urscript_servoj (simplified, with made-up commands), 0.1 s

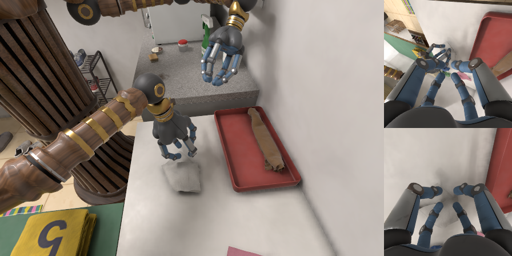R joints 42 80 -94 117 68 -83 102, 648 -92 875, 23 8 -97, 88 -44 17, 45, tips 0 -32 179, 32 0 179, 0 32 179, -32 0 179. L joints 47 91 -86 89 130 -77 -68, 698 112 1059, -20 -64 -74, 22 71 -67, 29, tips 0 24 179, 24 0 179, 0 -24 179, -24 0 179. Torso joints 251. Base. Camera 834 -444 1419, -26 62 -74, 94 33 -5
right: servoj([0.7320, 1.4033, -1.6366, 2.0494, 1.1804, -1.4528, 1.7744])
right: rq_move(196)
right: set_thumb([0.000, -0.032, 0.179])
right: set_index([0.032, 0.000, 0.179])
right: set_middle([0.000, 0.032, 0.179])
right: set_ring([-0.032, 0.000, 0.179])
left: servoj([0.8182, 1.5911, -1.4972, 1.5566, 2.2611, -1.3373, -1.1923])
left: rq_move(217)
left: set_thumb([0.000, 0.024, 0.179])
left: set_index([0.024, 0.000, 0.179])
left: set_middle([0.000, -0.024, 0.179])
left: set_ring([-0.024, 0.000, 0.179])
set_torso([0.251])
set_base([0.000, 0.000, 0.0000])

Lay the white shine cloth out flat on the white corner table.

right: servoj([0.7301, 1.3974, -1.6399, 2.0488, 1.1715, -1.4527, 1.7866])
right: set_index([0.033, 0.000, 0.179])
right: set_ring([-0.032, 0.000, 0.178])
left: set_thumb([0.000, 0.025, 0.179])
left: set_index([0.025, 0.000, 0.179])
left: set_middle([0.000, -0.025, 0.179])
set_base([0.000, 0.000, 0.0003])
